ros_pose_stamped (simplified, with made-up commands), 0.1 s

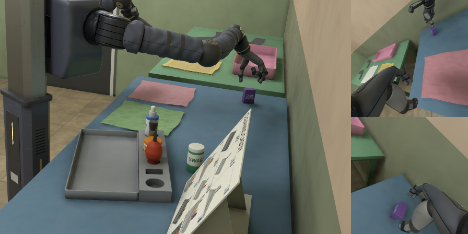R 719 -375 104, 0 0 -100, 80 -60 0, 70, tips 15 5 124, 24 89 125, 6 89 125, -10 40 66, -21 39 59. L 505 54 172, 0 0 -100, -91 42 0, 41, tips 15 -18 124, 23 -75 125, 7 -75 126, -10 -40 66, -21 -39 60. Base. Camera -958 -1357 669, 72 59 -37, 66 -75 9
right_pose: {position: {x: 0.7190, y: -0.3747, z: 0.1043}, orientation: {x: 0.894, y: 0.447, z: 0.000, w: 0.002}}
right_gripper: {position: 0.0695}
right_thumb: {thumb_x: 0.0150, thumb_y: 0.0048, thumb_z: 0.1244}
right_index: {index_x: 0.0239, index_y: 0.0894, index_z: 0.1251}
right_middle: {middle_x: 0.0064, middle_y: 0.0892, middle_z: 0.1254}
right_ring: {ring_x: -0.0099, ring_y: 0.0401, ring_z: 0.0658}
right_little: {little_x: -0.0210, little_y: 0.0395, little_z: 0.0594}
left_pose: {position: {x: 0.5051, y: 0.0536, z: 0.1719}, orientation: {x: 0.539, y: -0.842, z: 0.000, w: 0.001}}
left_gripper: {position: 0.0413}
left_thumb: {thumb_x: 0.0149, thumb_y: -0.0185, thumb_z: 0.1240}
left_index: {index_x: 0.0232, index_y: -0.0750, index_z: 0.1252}
left_middle: {middle_x: 0.0067, middle_y: -0.0746, middle_z: 0.1255}
left_ring: {ring_x: -0.0097, ring_y: -0.0404, ring_z: 0.0662}
left_little: {little_x: -0.0210, little_y: -0.0387, little_z: 0.0599}
base: {forward: 0.0000, left: 0.0000, turn_left: 0.000}

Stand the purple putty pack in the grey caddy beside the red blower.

right_pose: {position: {x: 0.7182, y: -0.3768, z: 0.0839}, orientation: {x: 0.897, y: 0.443, z: 0.002, w: -0.002}}
right_gripper: {position: 0.0696}
right_thumb: {thumb_x: 0.0150, thumb_y: 0.0045, thumb_z: 0.1243}
right_index: {index_x: 0.0239, index_y: 0.0896, index_z: 0.1251}
right_middle: {middle_x: 0.0064, middle_y: 0.0896, middle_z: 0.1254}
right_little: {little_x: -0.0207, little_y: 0.0395, little_z: 0.0595}
left_gripper: {position: 0.0408}
left_thumb: {thumb_x: 0.0150, thumb_y: -0.0185, thumb_z: 0.1240}
left_index: {index_x: 0.0232, index_y: -0.0751, index_z: 0.1252}
left_middle: {middle_x: 0.0067, middle_y: -0.0745, middle_z: 0.1255}
left_ring: {ring_x: -0.0098, ring_y: -0.0407, ring_z: 0.0659}
left_little: {little_x: -0.0208, little_y: -0.0386, little_z: 0.0599}
